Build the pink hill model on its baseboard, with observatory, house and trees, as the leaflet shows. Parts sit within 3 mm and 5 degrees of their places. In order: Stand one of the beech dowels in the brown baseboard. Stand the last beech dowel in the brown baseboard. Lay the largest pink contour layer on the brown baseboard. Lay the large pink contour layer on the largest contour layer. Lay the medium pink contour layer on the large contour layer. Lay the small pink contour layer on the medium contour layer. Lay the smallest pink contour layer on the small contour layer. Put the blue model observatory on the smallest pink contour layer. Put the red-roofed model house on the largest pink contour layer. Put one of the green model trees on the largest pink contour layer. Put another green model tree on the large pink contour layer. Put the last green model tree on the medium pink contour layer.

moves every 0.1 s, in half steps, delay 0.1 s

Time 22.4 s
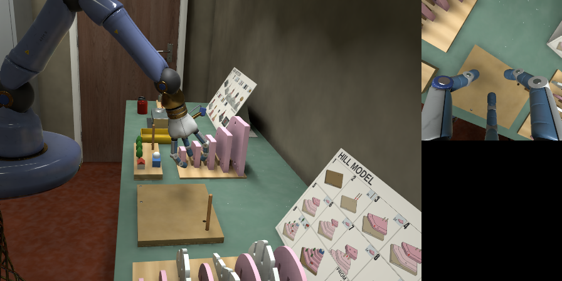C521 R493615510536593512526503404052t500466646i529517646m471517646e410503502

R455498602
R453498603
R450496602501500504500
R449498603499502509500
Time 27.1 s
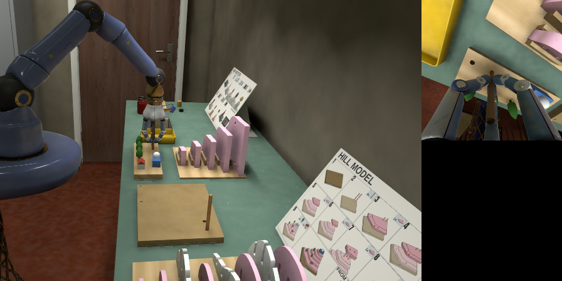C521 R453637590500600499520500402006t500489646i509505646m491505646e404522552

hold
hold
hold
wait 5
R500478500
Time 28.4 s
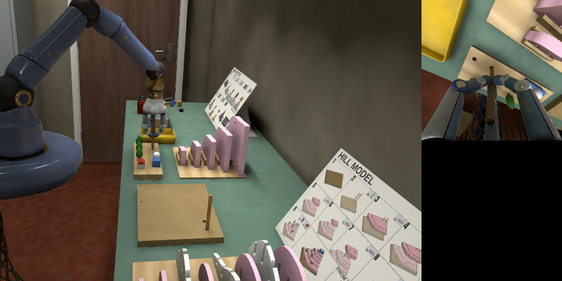C521 R454627590500600500520500402005t500489646i509505646m491505646e401516548

R536438445510500487500
R546452426509500486500
R548464416509500484500
R547476408506500483500
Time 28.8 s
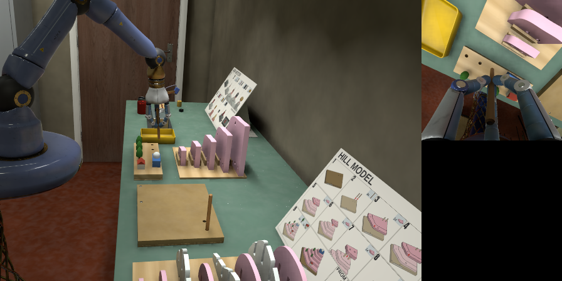C521 R462615577510599507520505402005t500489646i509505646m491505646e398506535

R546486404503500481500
R543492403501500482500
R543494403500500483500
R541494404498502486500
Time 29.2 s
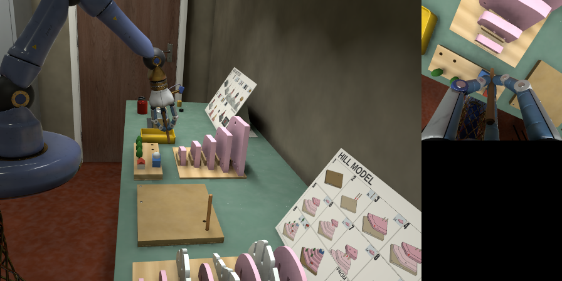C521 R471612557523597510521505402005t500489646i509505646m491505646e397501525

R543494403498502486500
R542498406500500489500
R543500407499500492500
R541502410
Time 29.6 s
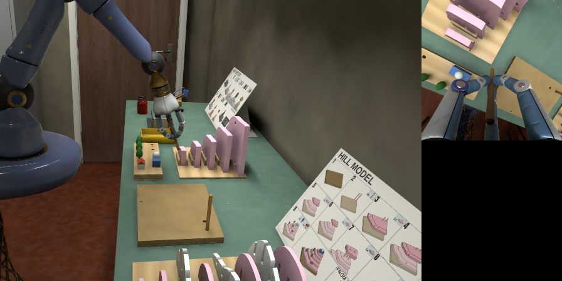C521 R480612537531595510521503402005t500489646i509505646m491505646e400500517

R540504413496500501500
R542506412497502503500
R543508414496502506500
R541510415495500509500
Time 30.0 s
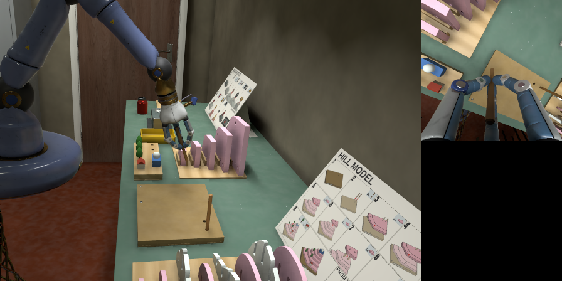C521 R488613518530595508520501402005t500489646i509505646m491505646e407502511

R540512417496500510500
R541512419496500512500
R541514421495500515500
R540514422494500517500
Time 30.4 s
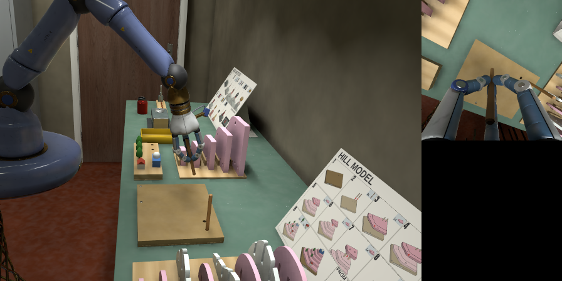C521 R496615501522597505521500402005t500489646i509505646m491505646e418509506

R540514422494502517500
R540514422494502517500
R538516422496500517500
R536522429495500515500
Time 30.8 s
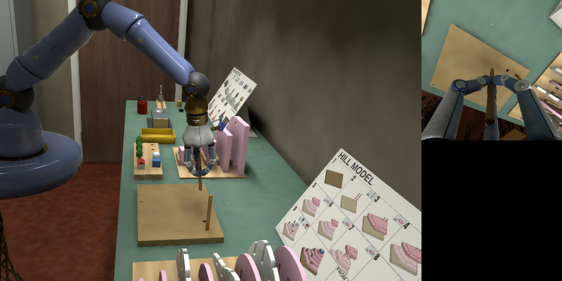C521 R504618484508600501520500402005t500489646i509505646m491505646e430520500

R531528438494500513500
R520534459497500508500
R510538481
R502524495
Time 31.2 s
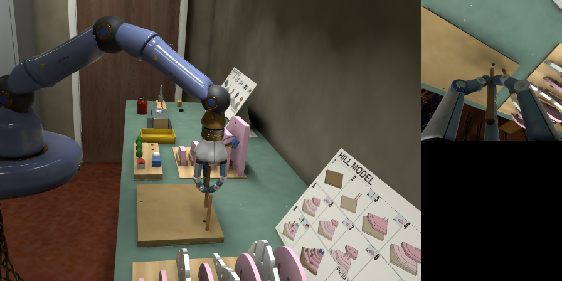C521 R509625473500600499520499402005t500489646i509505646m491505646e438530496

hold
hold
hold
hold
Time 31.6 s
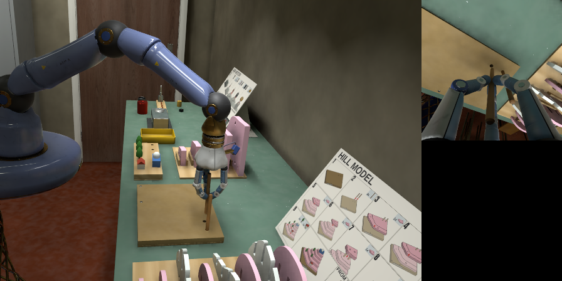C521 R509627472500600499520499402005t500489646i509505646m491505646e438531496

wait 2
R500502500501500502500
R500508500
R499512498
R497512499502500499500
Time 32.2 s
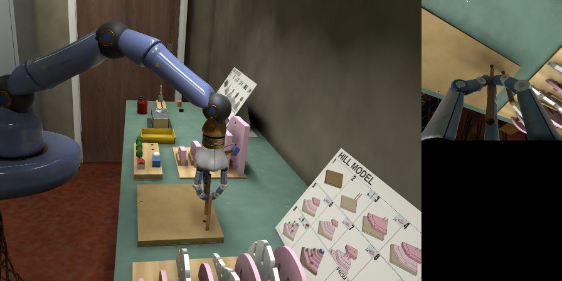C521 R509628472499600499520500402005t500489646i509505646m491505646e439532495

R497510499
R499510498503500501500
R499512498503500501500
R497512499
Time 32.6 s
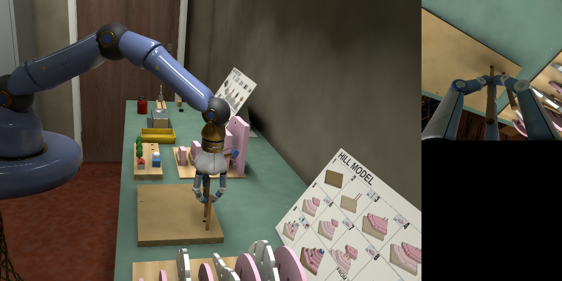C521 R509631472499600501520501402005t500489646i509505646m491505646e440533494

R498512501502500499500
R500510500
R500510500
R500510500
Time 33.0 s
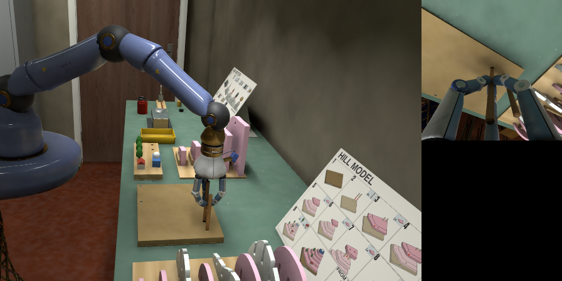C521 R509633472499600502520502402005t500489646i509505646m491505646e440534494

R500510500
R499510498
R499510498
R500510500
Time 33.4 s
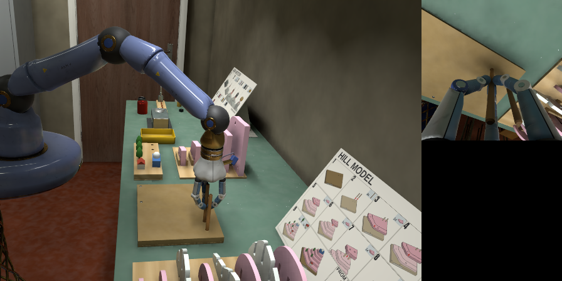C521 R509635472499600502520502402005t500489646i509505646m491505646e441535494

R500510500
R500510500
R500510500
R500508500
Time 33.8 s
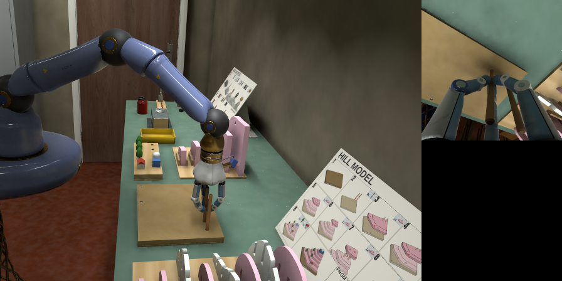C521 R509638472499600502520502402005t500489646i509505646m491505646e441536493

R500500500
hold
R500500500
hold
Rt500509495i491494495m508494495
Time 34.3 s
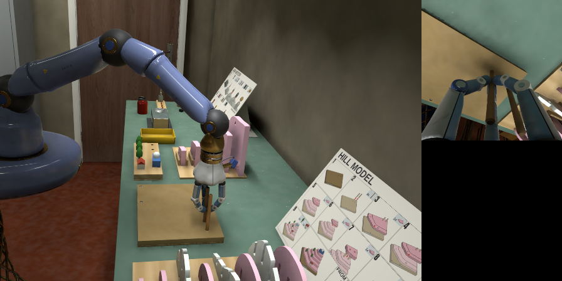C521 R509637472499600502520502402005t500489646i509505646m491505646e441536494

hold
Rt500508496i492495496m507495496
Rt500503499i497498499m503498499
Rt500499500i500500499m500501500
Rt500499500i501500500m499501500
Rt500498500i501501500m499501500
Rt500498500i502501500m498501500
Rt500495500i504502500m496502500
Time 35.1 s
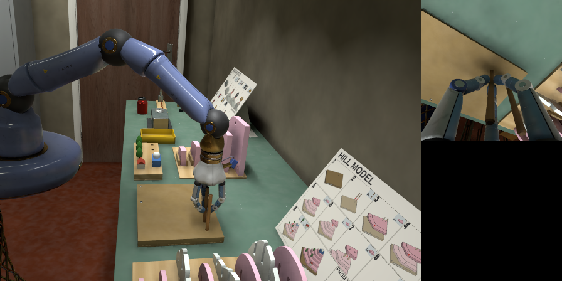C521 R509638472499600502520502402010t500487646i511506646m489506646e441536494

Rt500493500i506504500m493504500
Ri506503500
hold
R500496500
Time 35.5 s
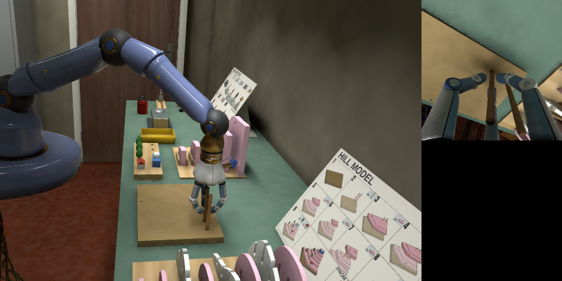C521 R509638472499600502520502402024t500480646i517510646m483510646e441536494

R500480500t500499500
R500456500
R499436498
R497422499
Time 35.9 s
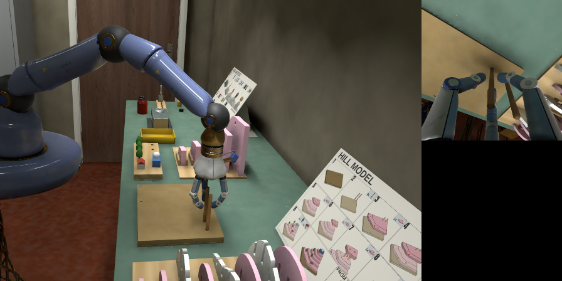C521 R509629472500600502520502402025t500479646i518510646m482510646e439532494

R501418502
R503416507496504500500
R509426518487510494500m499500500
R515438531478516489500t500498500i502502500m498501500
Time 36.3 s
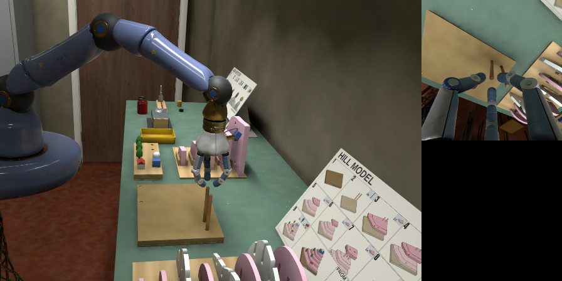C521 R510613473502600498517498401025t500479646i518510646m482510646e434525497

R517452536473520487500t500492500i507504500m493504500
R519460537471522488500t500490500i509505500m491505500
R519466537471522488500
R520466539471522486500
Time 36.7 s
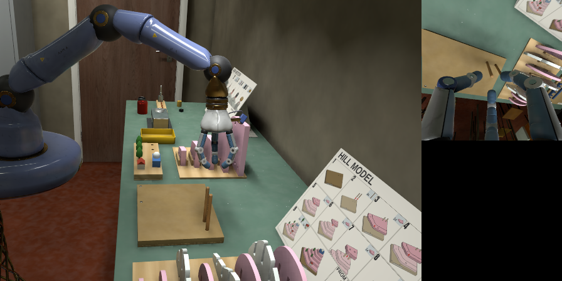C521 R514603480509597478501478403043t500470646i525514646m475515646e431522510

R520466539471522486500
R519466537471522486500
R519466536471522486500
R519466537471522486500
